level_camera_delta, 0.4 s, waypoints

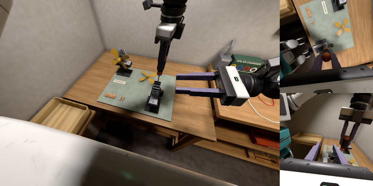R 141 262 240, -94 23 25, 25 0 97, 56. L 95 273 360, 1 100 0, 44 0 90, 28. Base. Head 15 53. Camera 555, 0 80 60, 100 0 0

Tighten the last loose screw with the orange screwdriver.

R500500500 L499507500500568500490 B500500500
